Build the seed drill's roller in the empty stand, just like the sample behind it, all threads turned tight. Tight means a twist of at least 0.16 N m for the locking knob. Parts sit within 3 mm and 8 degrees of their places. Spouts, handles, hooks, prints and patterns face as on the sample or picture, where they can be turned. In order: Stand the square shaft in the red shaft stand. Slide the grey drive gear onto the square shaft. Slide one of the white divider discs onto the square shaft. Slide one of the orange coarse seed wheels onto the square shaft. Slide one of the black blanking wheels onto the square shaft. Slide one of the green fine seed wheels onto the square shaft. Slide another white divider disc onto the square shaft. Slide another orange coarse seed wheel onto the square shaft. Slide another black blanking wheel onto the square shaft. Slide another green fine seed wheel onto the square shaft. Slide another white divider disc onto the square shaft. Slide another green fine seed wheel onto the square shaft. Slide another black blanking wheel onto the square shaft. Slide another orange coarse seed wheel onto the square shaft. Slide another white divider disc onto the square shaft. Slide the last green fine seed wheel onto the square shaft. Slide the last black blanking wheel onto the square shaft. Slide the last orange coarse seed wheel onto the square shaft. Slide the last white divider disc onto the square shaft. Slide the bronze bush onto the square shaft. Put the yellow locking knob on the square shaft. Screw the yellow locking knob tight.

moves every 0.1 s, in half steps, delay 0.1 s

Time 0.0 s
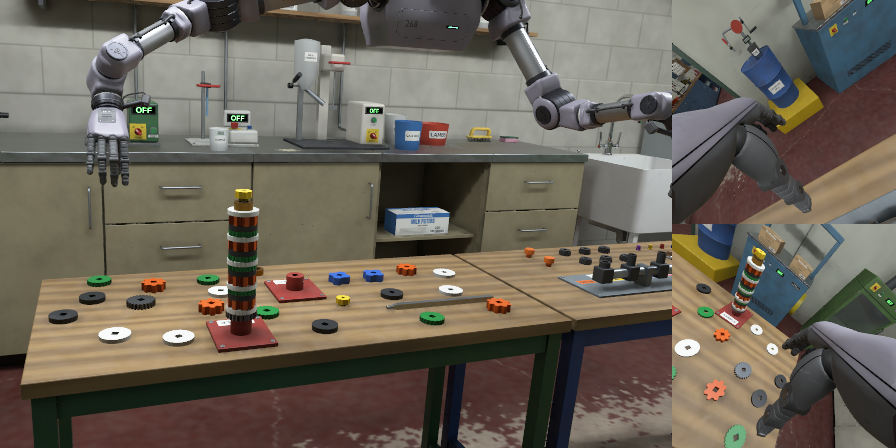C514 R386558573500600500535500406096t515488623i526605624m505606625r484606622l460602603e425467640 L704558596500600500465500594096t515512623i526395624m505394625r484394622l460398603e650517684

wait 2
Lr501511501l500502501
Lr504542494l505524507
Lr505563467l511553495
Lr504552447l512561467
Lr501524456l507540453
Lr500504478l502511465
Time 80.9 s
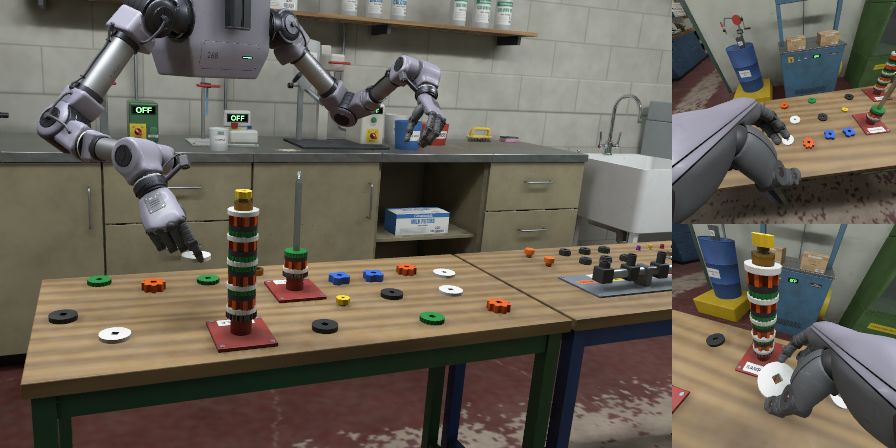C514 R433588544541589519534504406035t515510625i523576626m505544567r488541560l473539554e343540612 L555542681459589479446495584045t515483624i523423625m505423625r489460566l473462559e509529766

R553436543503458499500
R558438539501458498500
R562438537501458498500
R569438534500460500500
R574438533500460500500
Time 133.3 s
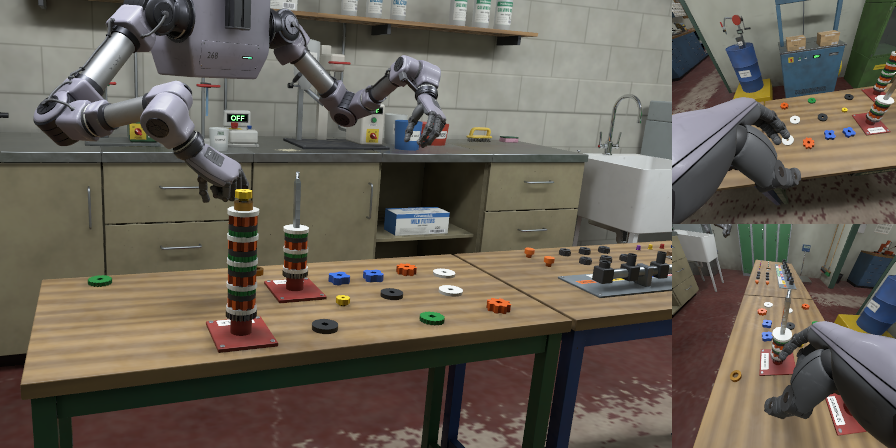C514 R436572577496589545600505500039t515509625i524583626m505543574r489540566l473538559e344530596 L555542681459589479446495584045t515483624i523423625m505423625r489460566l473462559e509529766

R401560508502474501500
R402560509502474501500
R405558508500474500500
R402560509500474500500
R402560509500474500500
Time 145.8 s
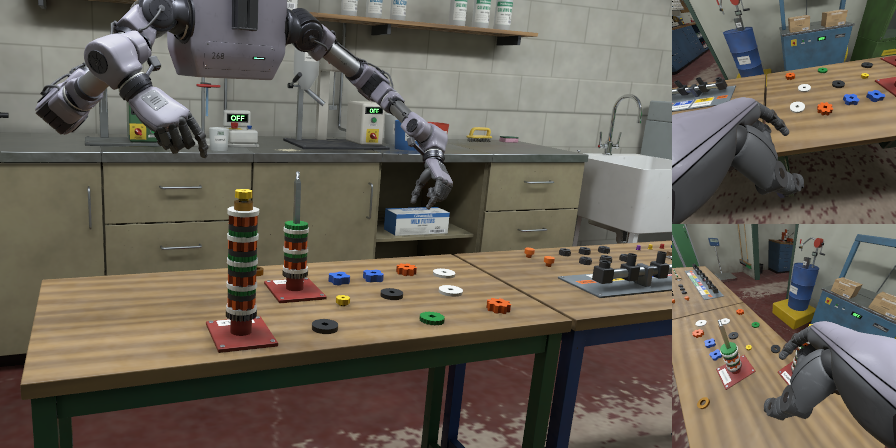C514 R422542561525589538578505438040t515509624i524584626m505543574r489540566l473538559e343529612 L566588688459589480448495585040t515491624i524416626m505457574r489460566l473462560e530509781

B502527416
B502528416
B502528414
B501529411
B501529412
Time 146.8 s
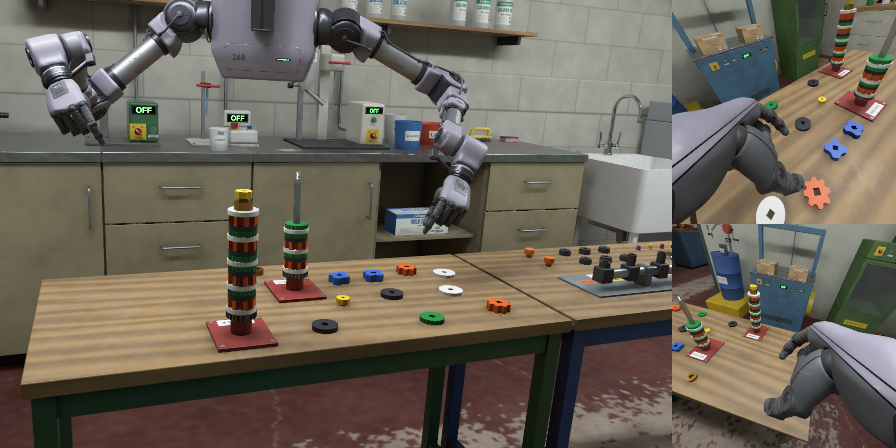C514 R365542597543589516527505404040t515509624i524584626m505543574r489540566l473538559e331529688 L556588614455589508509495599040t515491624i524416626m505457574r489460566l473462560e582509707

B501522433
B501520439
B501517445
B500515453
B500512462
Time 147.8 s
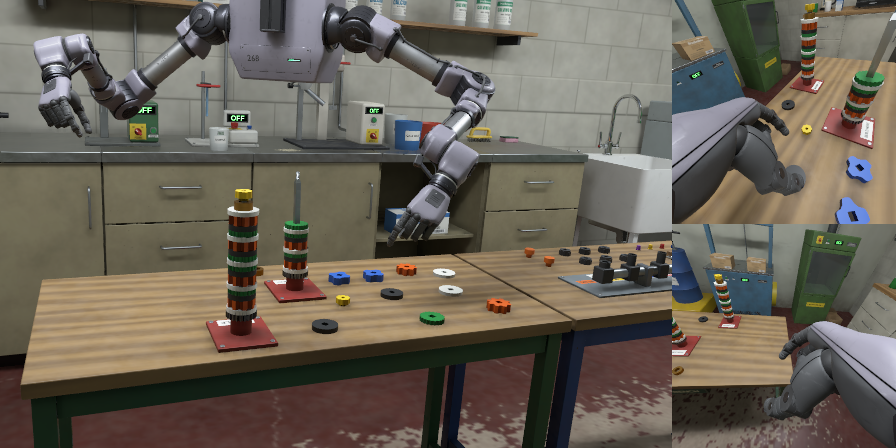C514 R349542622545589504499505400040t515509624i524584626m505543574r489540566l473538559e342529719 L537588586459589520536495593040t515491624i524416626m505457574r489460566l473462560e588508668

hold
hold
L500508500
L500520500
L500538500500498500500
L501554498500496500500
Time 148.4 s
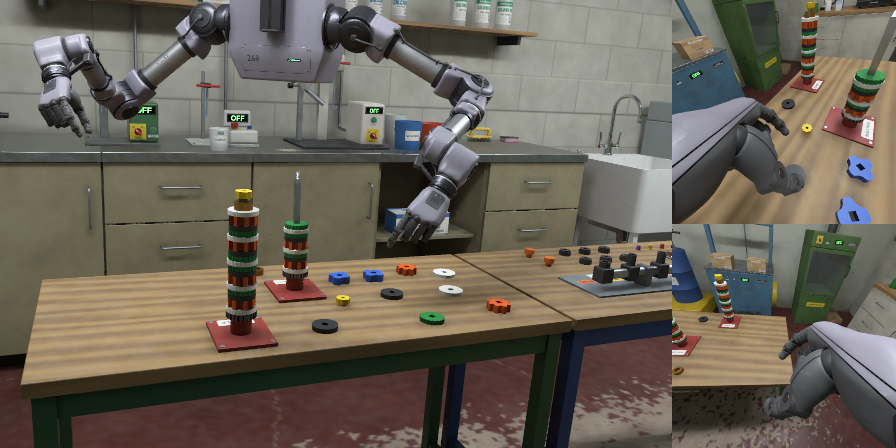C514 R349542622545589504499505400040t515509624i524584626m505543574r489540566l473538559e342529719 L537591586459589520536495593040t515491624i524416626m505457574r489460566l473462560e586514670

L500572500500488500500
L500584500500482500500
L499582502500484500500
L500568500498490499500
L503546499
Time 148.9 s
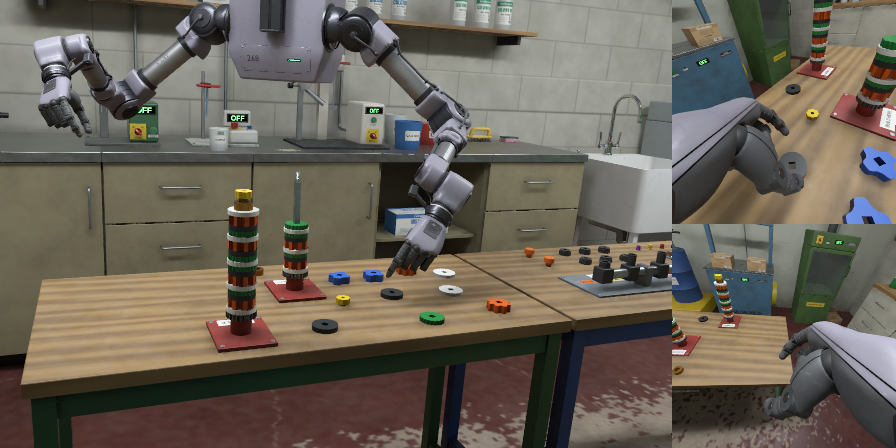C514 R349542622545589504499505400040t515509624i524584626m505543574r489540566l473538559e342529719 L537609586457589516526495596040t515491624i524416626m505457574r489460566l473462560e573532675

L502530501
hold
L500504500
hold
hold
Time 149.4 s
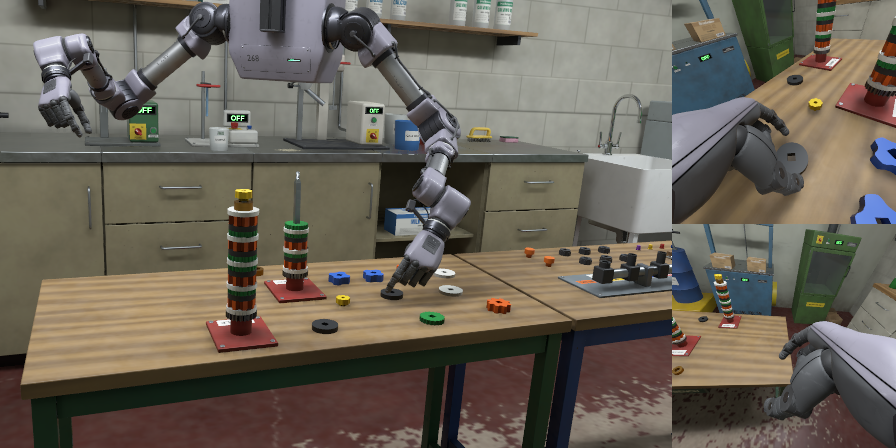C514 R349542622545589504499505400040t515509624i524584626m505543574r489540566l473538559e342529719 L537615586457589515525496597040t515491624i524416626m505457574r489460566l473462560e570535675

L500500500
L500502500
L500506500
L500508500
L500508500
L501506498
L500506500
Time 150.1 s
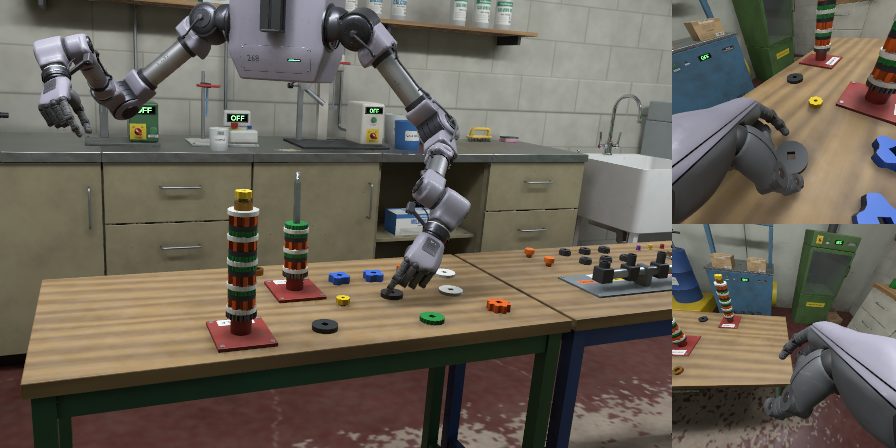C514 R349542622545589504499505400040t515509624i524584626m505543574r489540566l473538559e342529719 L537616586457589515525495597040t515491624i524416626m505457574r489460566l473462560e569536674

L500506500
L500508500
L500506500
L500506500
L500508500
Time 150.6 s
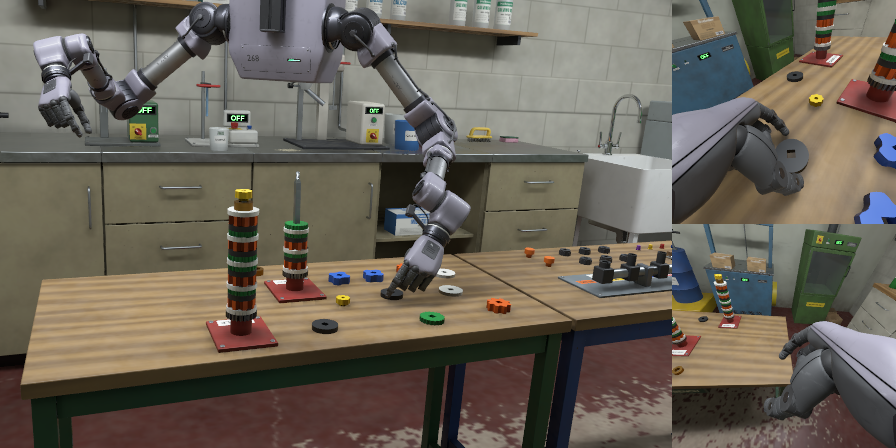C514 R349542622545589504499505400040t515509624i524584626m505543574r489540566l473538559e342529719 L537618586457589515525496597040t515491624i524416626m505457574r489460566l473462560e568537674

L500508500
L500506500
L500506500
L500506500
L500500500
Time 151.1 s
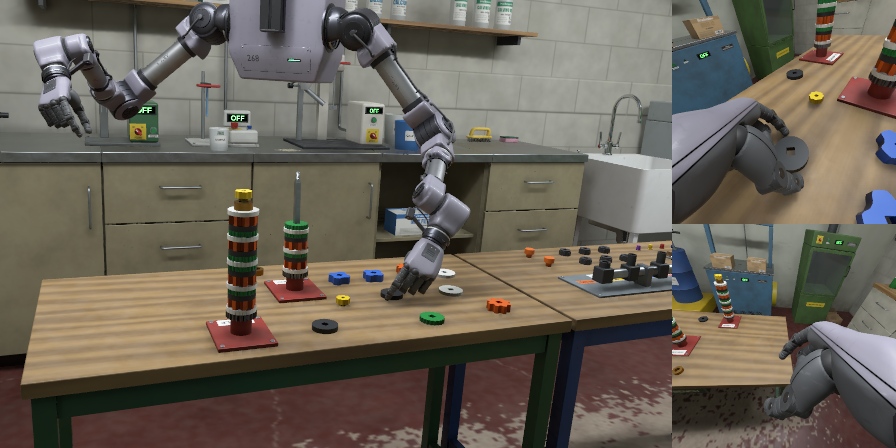C514 R349542622545589504499505400040t515509624i524584626m505543574r489540566l473538559e342529719 L537620586457589515525495597040t515492624i524416626m505457574r489460566l473462560e566538673

hold
hold
hold
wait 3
L500500500501498498500t500497500i500504500
Lt500496500i500505500
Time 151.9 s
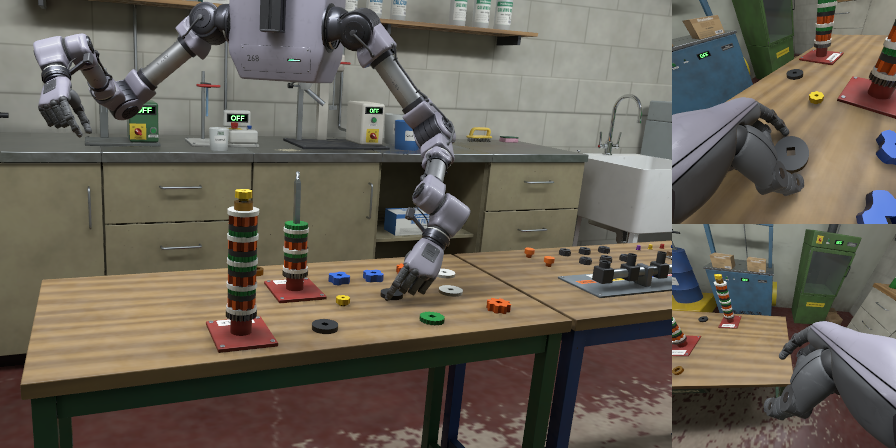C514 R349542622545589504499505400040t515509624i524584626m505543574r489540566l473538559e342529719 L537619586457589515525495597040t515492624i524416626m505457574r489460566l473462560e567538674

Lt500496500
L498502499t500497500i500505500
Lt500497500i500505500
Li500505500
L501502503502500501500t500496500i500505500
Lt500499500i500502500
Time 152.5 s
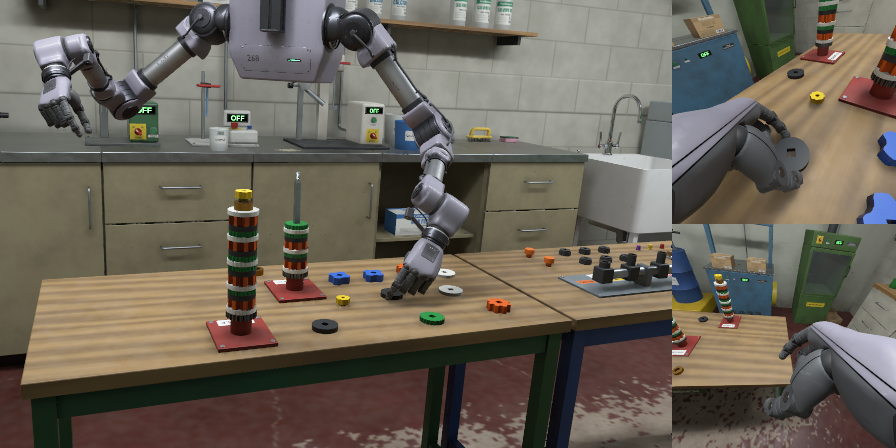C514 R349542622545589504499505400040t515509624i524584626m505543574r489540566l473538559e342529719 L537619586458589515524495597032t515487624i523424626m505457574r489460566l473462560e566538674

Lt500495500i499506499m500500498r500500498l500500498
L499502502500500500500t500494499i499508498m500500497r500500497
Lt500492499i499509498m500500497l500500497
Lm500500497r500500497
L500492500m500500497r500500497l500500498
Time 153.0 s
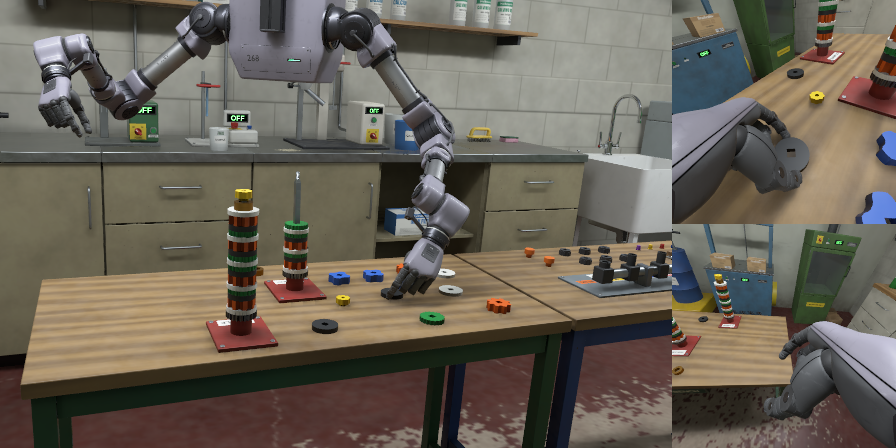C514 R349542622545589504499505400040t515509624i524584626m505543574r489540566l473538559e342529719 L537620586457589516524494597030t515486624i523425625m505457571r489460563l473462557e566538674

L498478499m500500497l500500498
L489458495500502500500t501492499m500500497r500500497l500500498
L477440492500506500500
L460424485500512500500m500500497r500499498l500499498
L446414480500520500500
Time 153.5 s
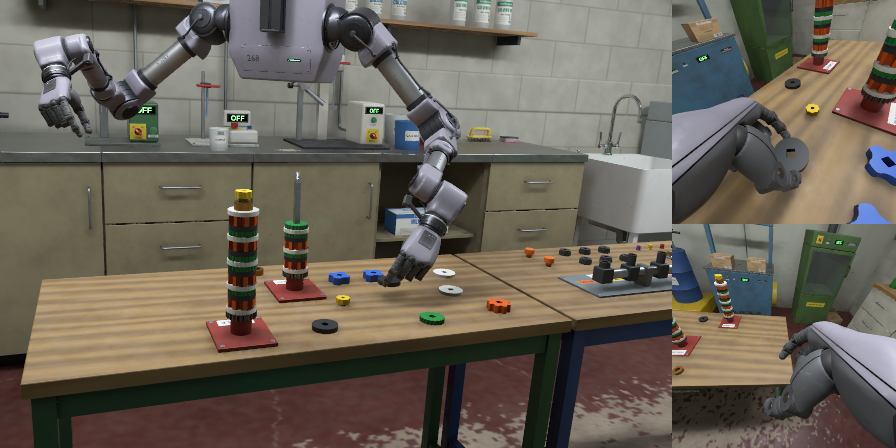C514 R349542622545589504499505400040t515509624i524584626m505543574r489540566l473538559e342529719 L533608584458589517528494596030t514486624i523425625m505457567r489460559l473462554e571534674

L435408475500526500500
L433408474499530502500t502493500i499507499m500499499r500499499l500499499
L430408475501534503500
L430410475502536501500
L426410474500538500500
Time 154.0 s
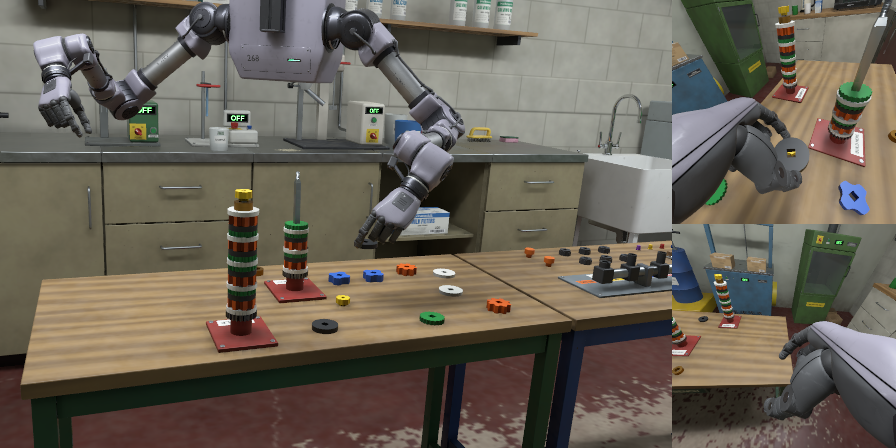C514 R349542622545589504499505400040t515509624i524584626m505543574r489540566l473538559e342529719 L518587579463589527549495587031t515487624i523425625m505456565r488458558l472461553e571532667

L425412476500538500500
L428412478502536501500
L425410479502534501500
L427412482502530501500
L427414487500526500500
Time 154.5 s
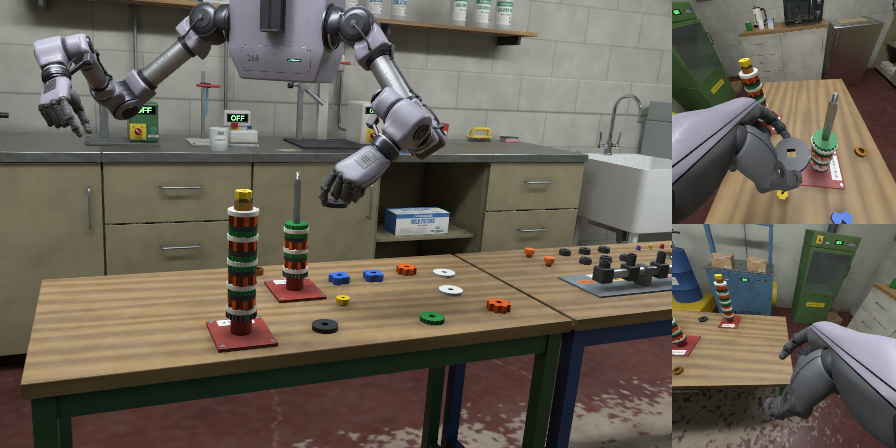C514 R349542622545589504499505400040t515509624i524584626m505543574r489540566l473538559e342529719 L497562573474589538576495565031t515487624i523425625m505456565r488458558l472461553e551538646

L437424494500518500500
L444436501500512500500
L463458509
L479476510
L490490508
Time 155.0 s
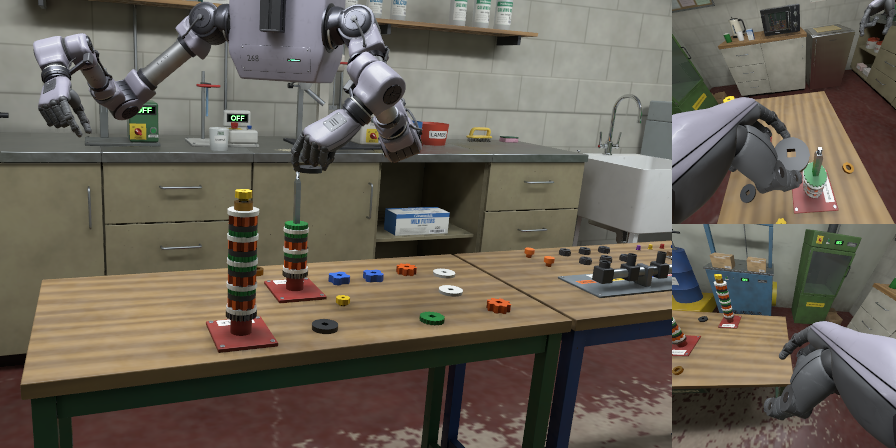C514 R349542622545589504499505400040t515509624i524584626m505543574r489540566l473538559e342529719 L485548574478589539581495558031t515487624i523425625m505456565r488458558l472461553e539539637

hold
hold
hold
L497500508
L492500516
L482500531502498501500
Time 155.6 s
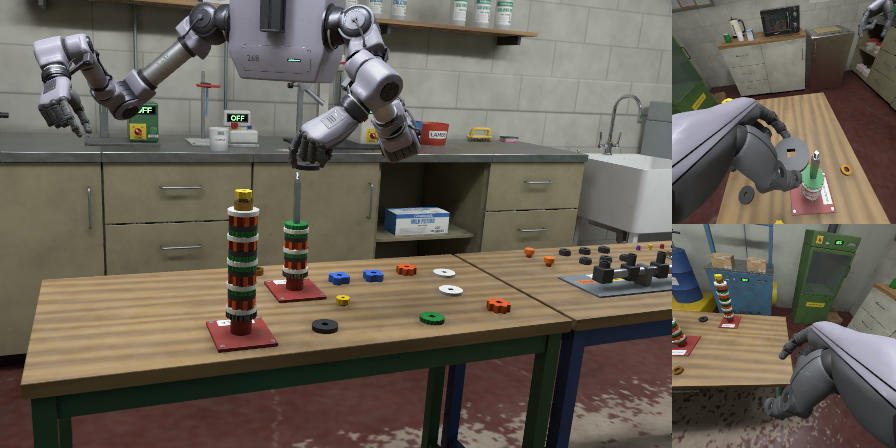C514 R349542622545589504499505400040t515509624i524584626m505543574r489540566l473538559e342529719 L484547575478589540581495558031t515487624i523425625m505456565r488458558l472461553e539540638

L476502539
L477508538500498500500
L485514526500498500500
L492522512
L498526503
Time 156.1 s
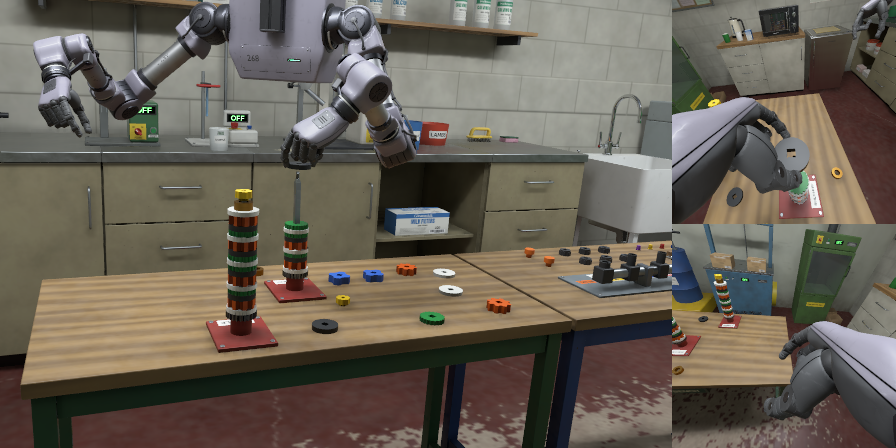C514 R349542622545589504499505400040t515509624i524584626m505543574r489540566l473538559e342529719 L480549583477589540580495559031t515487624i523425625m505456565r488458558l472461553e537544644

L500532500
L500534500
L500542500
L502552501
L502568501
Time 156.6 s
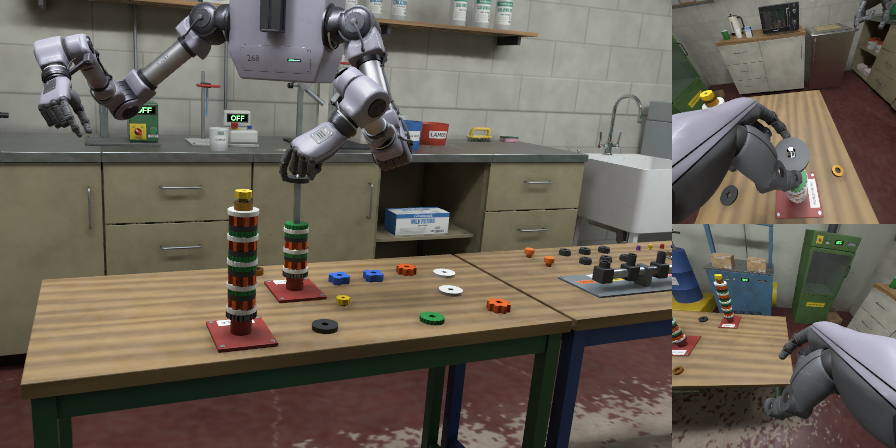C514 R349542622545589504499505400040t515509624i524584626m505543574r489540566l473538559e342529719 L480558583477589540580495559031t515487624i523425625m505456565r488458558l472461553e535547649

L502580501
L501580503
L502566504t502492499l500500499
L502546501
L502530501
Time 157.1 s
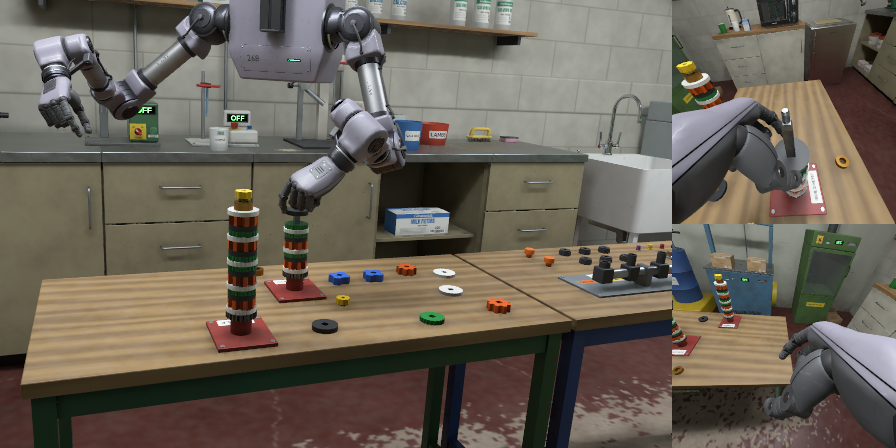C514 R349542622545589504499505400040t515509624i524584626m505543574r489540566l473538559e342529719 L480577584477589540580494559031t515486624i523425625m505456565r488458558l472461552e532550654

L500514500
hold
hold
L500498500t500494500i499506500
L501496498t500498500i500502500
L504490493t500501500i500500499
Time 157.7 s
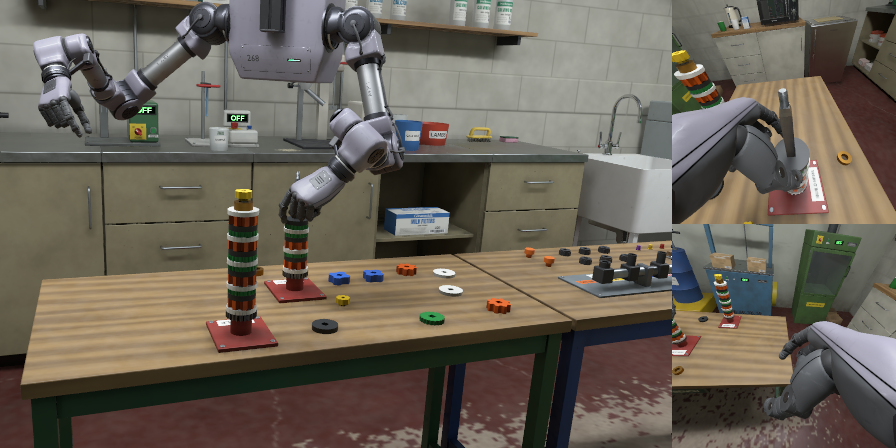C514 R349542622545589504499505400040t515509624i524584626m505543574r489540566l473538559e342529719 L480579584477589540580495559031t515486624i523425626m505456565r488458558l472461552e531551655

L509484487i500499500
L518474476t500501500i500499500
L530466470t500501500i500499500
L549472470500502500500t500503500i501495500m500501503r500501503l500501503
L566486481500504500500t500505500i501492500m500500506r500501505l500501505
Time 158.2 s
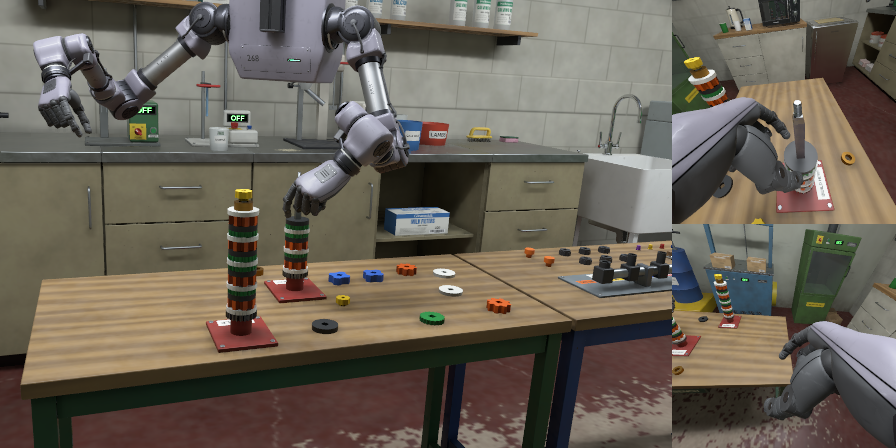C514 R349542622545589504499505400040t515509624i524584626m505543574r489540566l473538559e342529719 L485573579477589540580495559034t516488624i523423625m505456565r488458558l472461552e537546649

L583506503500508500500t500503500m500501507r500501505
L596520519500512500500m500500506r500501505l500501504
L600534534500516500500l500501503
L596540543500518500500m500500502
L591544551500520500500r500500501
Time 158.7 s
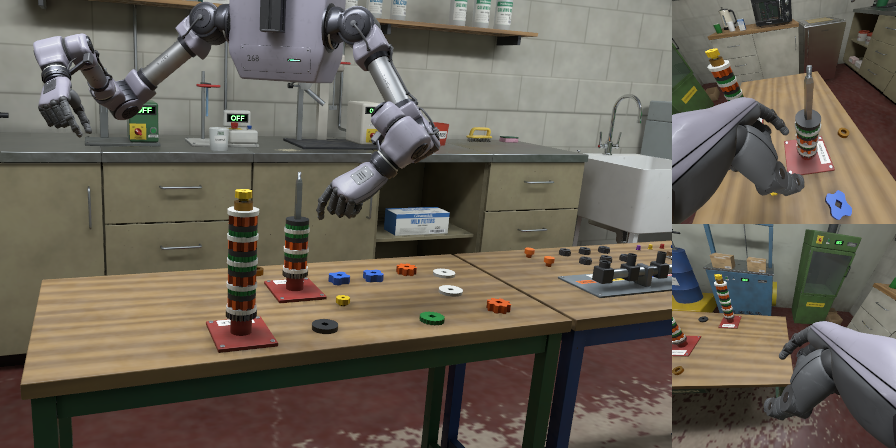C514 R349542622546589504499505400040t515509624i524584626m505543574r489540566l473538559e342529719 L507577582481589541586495551041t515492624i524416626m505456573r489460565l473463558e559537652

L585546557500520500500m500500501
L578548563500522500500
L573550566500522500500
L572554572502524501500
L568554575502522501500
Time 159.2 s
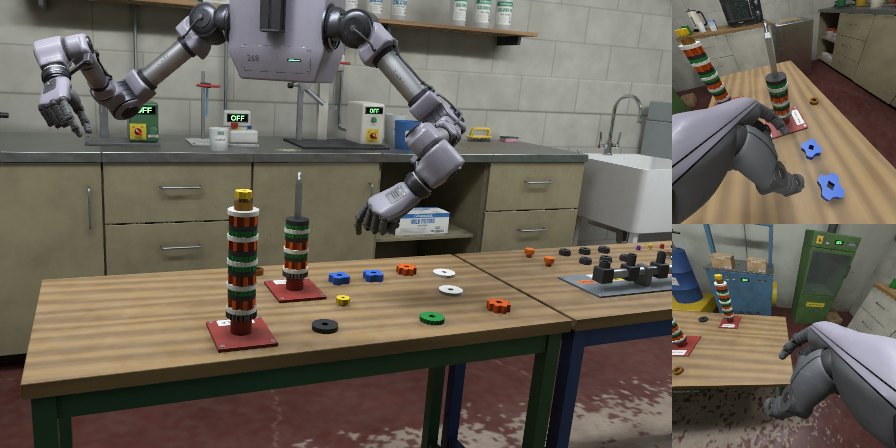C514 R349542622545589504499505400040t515509624i524584626m505543574r489540566l473538559e342529719 L528589598489589544594495534041t515492624i524416626m505456574r489460566l473463559e572529661

L562554576500520500500
L558554578500520500500
L552556581500518500500
L546556579500514500500
L538554572501510498500
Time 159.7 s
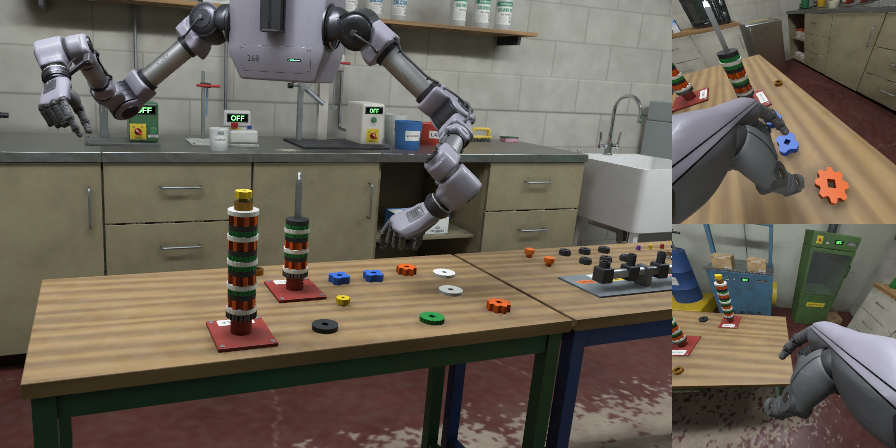C514 R349542622545589504499505400040t515509624i524584626m505543574r489540566l473538559e342529719 L544604618496589545598496517041t515492624i524416626m505456574r489460566l473463559e578525670

L529548558501506498500
L516538537500504500500
L507528522
hold
L502504501
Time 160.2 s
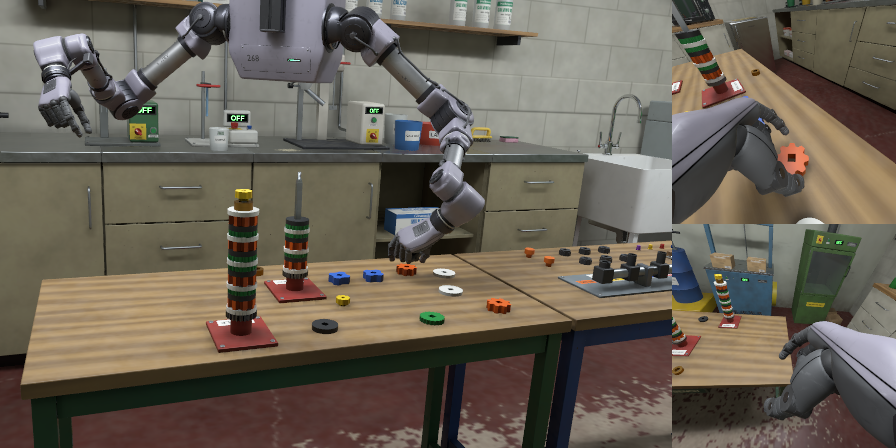C514 R349542622545589504499505400040t515509624i524584626m505543574r489540566l473538559e342529719 L549614629498589546599496513041t515492624i524416626m505456574r489460566l473463559e577527674

hold
L500500500
L498502499i500502500
L500516500t500496500i500505500
L501532498
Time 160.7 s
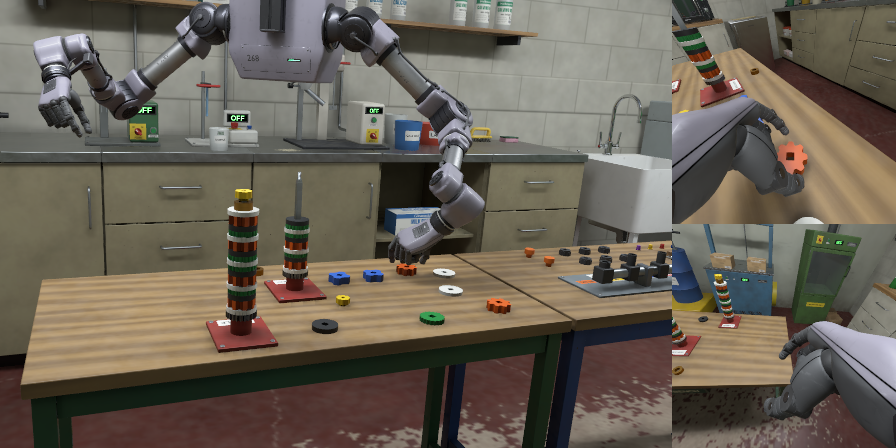C514 R349542622545589504499505400040t515509624i524584626m505543574r489540566l473538559e342529719 L549614629498589546599495513040t515492624i524416626m505456574r489460566l473463559e576528674

L498528499i500505500
L498516499t499497500i499505500
Li499505500
Lt500497500i500505500
Lt500497500i499505500
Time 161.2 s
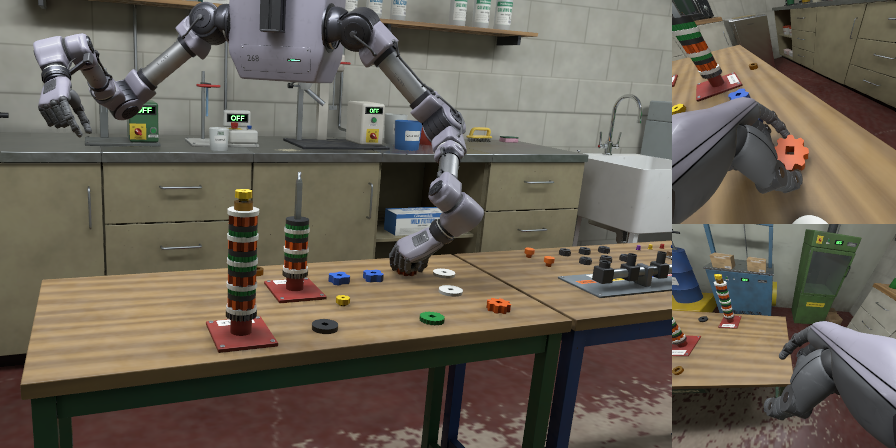C514 R349542622545589504499505400040t515509624i524584626m505543574r489540566l473538559e342529719 L549619629498589546599496513031t515487624i523424626m505456574r489460566l473463559e573532674

Lt500501500i500501500
Lt501496500i500504499m500500499
Lt501491499i500508498m500500497r500500497l500500498
Lt501489499i500509498
Lt500488499i499509499m500500497r500500497l500500497
Lt501489499m500500497r500500497
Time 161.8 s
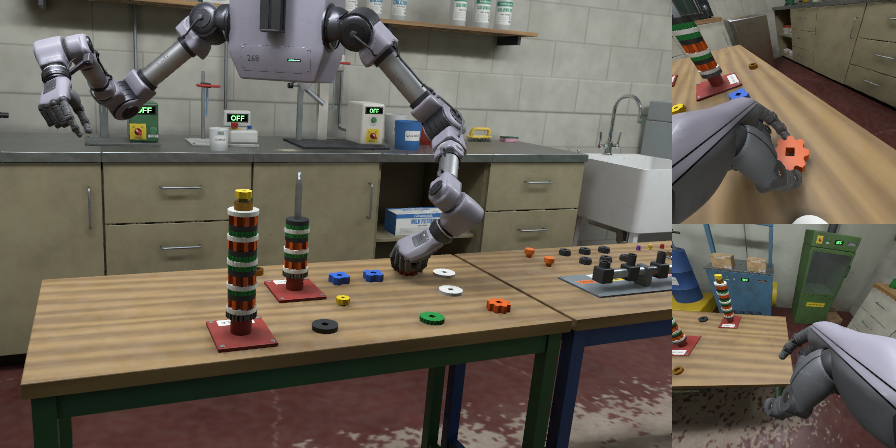C514 R349542622545589504499505400040t515509624i524584626m505543574r489540566l473538559e342529719 L549619629498589546599495513029t515486624i523427625m505456572r489460563l473463557e573532674

L500498500i499510499m500500497l500500498
L500490500m500500497r500500497l500500498
L498480499
L492462490i499510498m500500497r500499497l500499498
L483448482500498500500
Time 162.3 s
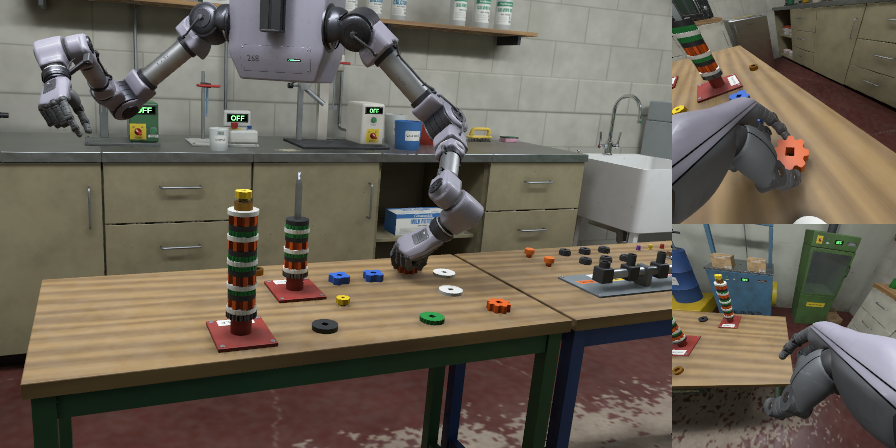C514 R349542622545589504499505400040t515509624i524584626m505543574r489540566l473538559e342529719 L549617629498589546599495513028t514485624i523427626m505456568r489460560l473463554e574530674

L471432468500492500500
L457422459500488500500m500500497r500499498l500499498
L450418449500486500500
L445418446502482501500
L444418443502480501500m500499499r500499499l500499499
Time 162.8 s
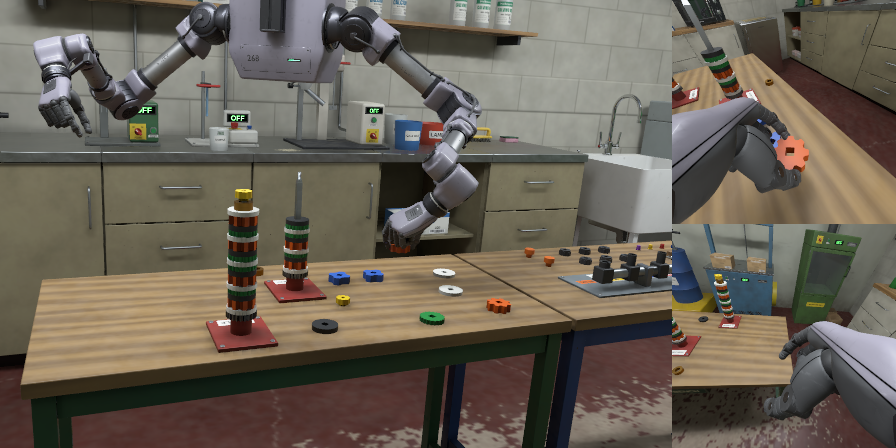C514 R349542622545589504499505400040t515509624i524584626m505543574r489540566l473538559e342529719 L539598619495589545598495521028t514485624i523427626m505456563r488458556l473461552e583518669

L443420442500478500500
L440424443499476502500
L437426440499474502500
L436428438500476500500
L436432438500476500500
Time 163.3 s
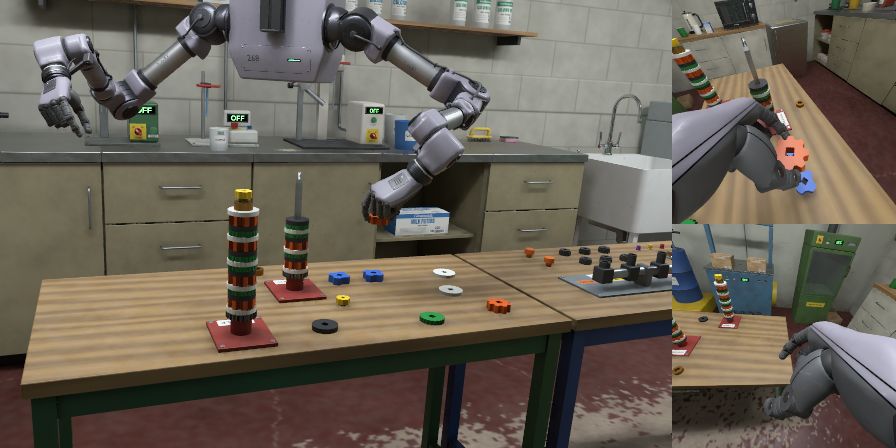C514 R349542622545589504499505400040t515509624i524584626m505543574r489540566l473538559e342529719 L524578604486589543591495540029t514485624i523427626m505455563r488457555l472460551e583515662

L433434438501476503500
L433436438501476503500
L430436439500478500500
L426438438500480500500
L424440437500482500500
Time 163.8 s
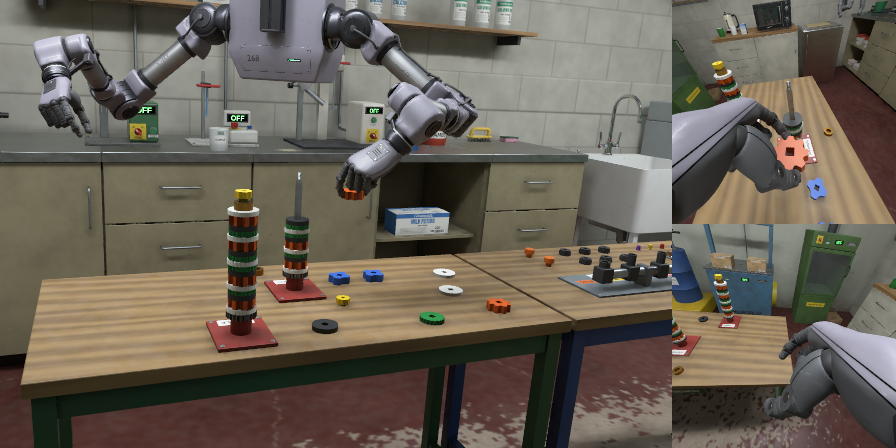C514 R349542622545589504499505400040t515509624i524584626m505543574r489540566l473538559e342529719 L506561588478589540581495558029t514485624i523427626m505455563r488457555l472460551e570528653

L425444440500484500500
L430452453498488499500
L440462467
L457472485500498500500
L473482497
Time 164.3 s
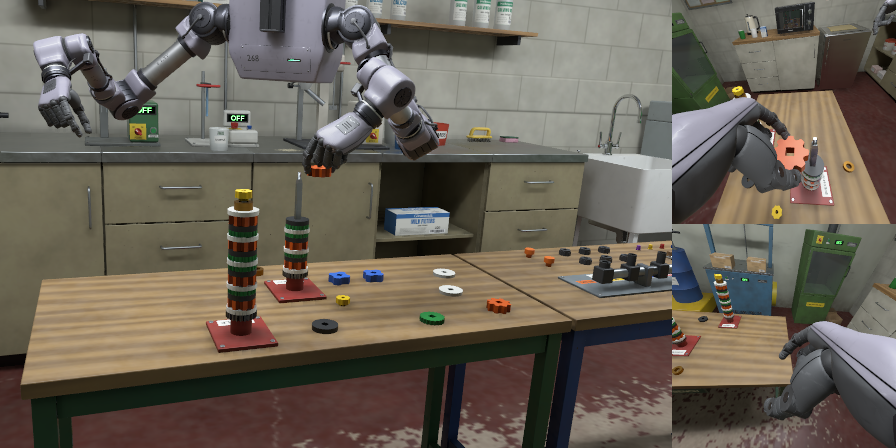C514 R349542622545589504499505400040t515509624i524584626m505543574r489540566l473538559e342529719 L489548575473589537575495566029t514485624i523427626m505455563r488457555l472460551e546539641

L489492502
L496498502
hold
hold
L494500508
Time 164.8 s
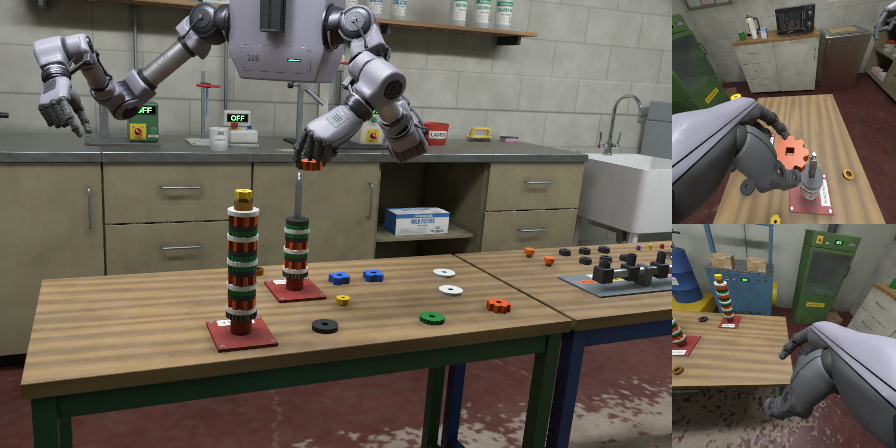C514 R349542622545589504499505400040t515509624i524584626m505543574r489540566l473538559e342529719 L486547576473589537575495566029t514485624i523427626m505455563r488457555l472460551e544539641

L486500517500498500500
L475502529
L471504536500498500500
L477512530
L488522518
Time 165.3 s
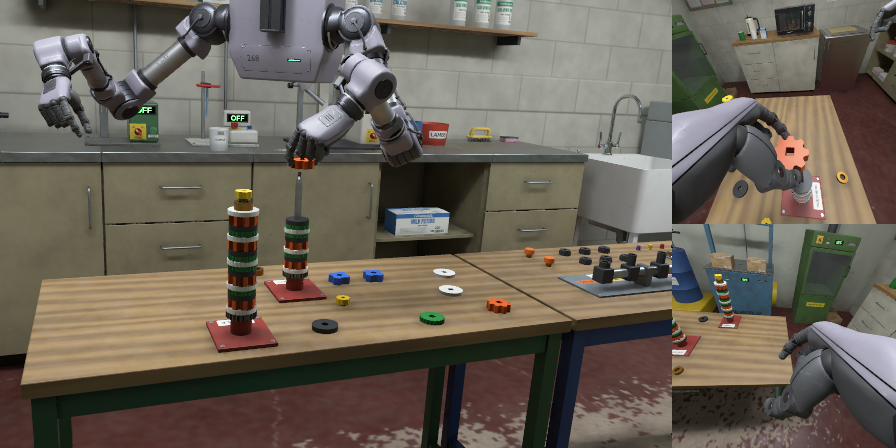C514 R349542622545589504499505400040t515509624i524584626m505543574r489540566l473538559e342529719 L481548582473589537574495567029t514485624i523427626m505455563r488457555l472460551e540544646

L496530507
L499534502
L500538500
L500542500
L499558502t503490499
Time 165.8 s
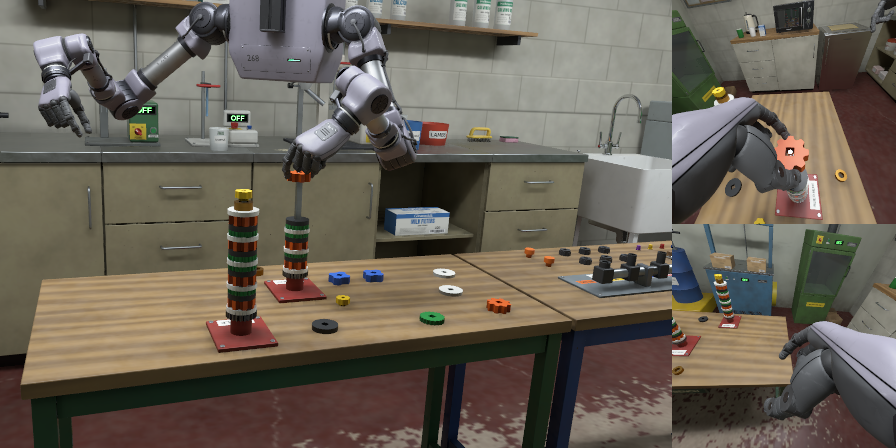C514 R349542622545589504499505400040t515509624i524584626m505543574r489540566l473538559e342529719 L480557583473589537574495567029t514485624i523427626m505455563r488457555l472460551e538547650

L501572503
L499580504
L501574503
L499556502
L500536500
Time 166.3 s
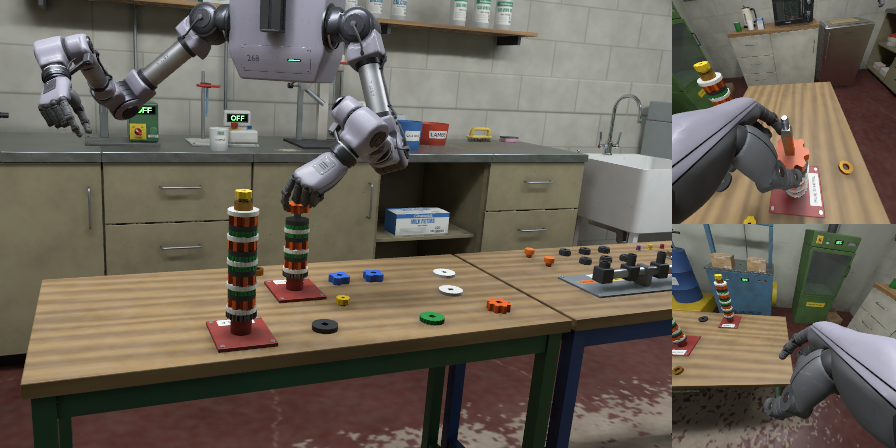C514 R349542622545589504499505400040t515509624i524584626m505543574r489540566l473538559e342529719 L480575584473589537574495567029t516485624i523427626m505455563r488457555l472460551e534551657

L500516500
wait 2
L502500501t500492499i499507498
L502498501t500497500i500503500
L505494496t500501500i500499500
L509486490
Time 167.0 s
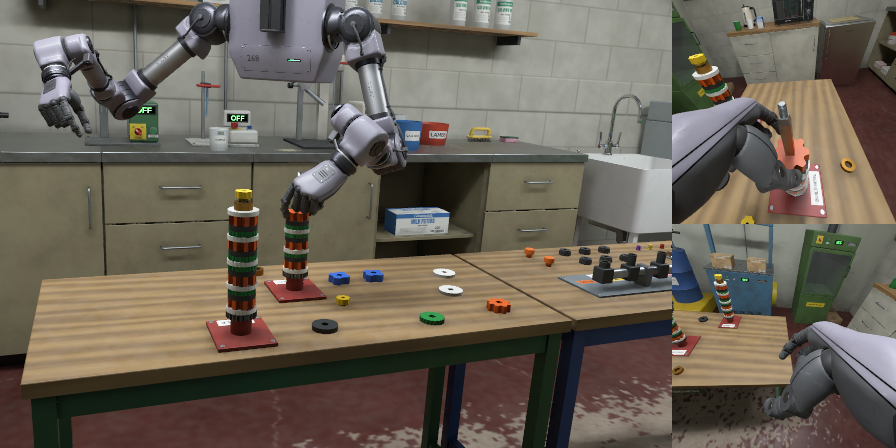C514 R349542622545589504499505400040t515509624i524584626m505543574r489540566l473538559e342529719 L480576584473589537574495567030t515486624i523426626m505455563r488457555l472460551e534551657

L518476481t501501500
L526472476t500501500i500499500
L537478481t500503500i500497500m500500501r500500501
L548492489500498500500t500506500i501491500m500501505r500502505l500501504
L569508501t499508500i501489500m500501506r500503506
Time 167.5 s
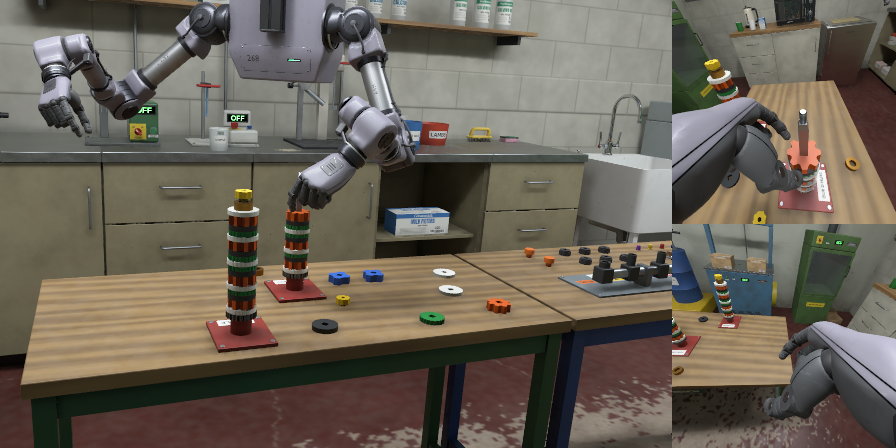C514 R349542622545589504499505400040t515509624i524584626m505543574r489540566l473538559e342529719 L487571579473589537574495567034t516488624i523424626m505455563r488457556l472460551e543546653

L588520509500496500500t500505500i501492500m500500506r500503507l500501505
L599528514500494500500t499502500m500500506r500501506l500501505
L606532518500492500500t500499500m500500505
L602536520500492500500m500500504l500501503
L602538520500492500500t500499500m500500502
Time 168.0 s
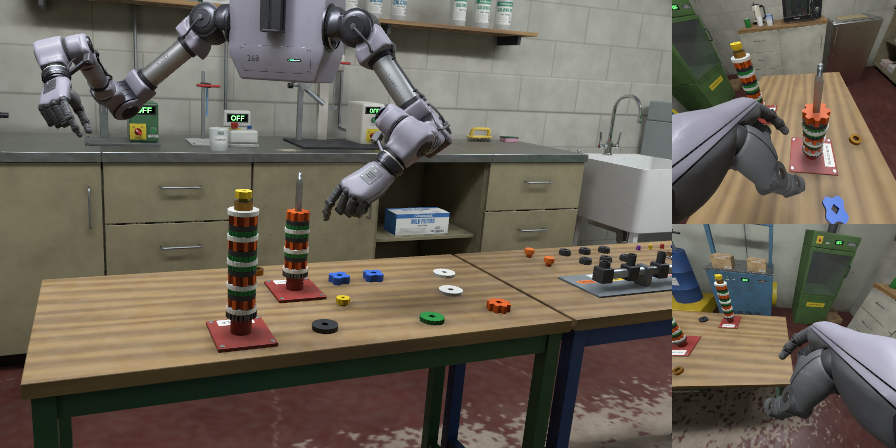C514 R349542622546589504499505400040t515509624i524584626m505543574r489540566l473538559e342529719 L510577582471589535571495570043t515494625i524414626m505456573r489460565l473462558e569532659

L604542522500492500500r500500501
L601542522500490500500
L598544523500490500500
L598546523500490500500
L598546523500492500500
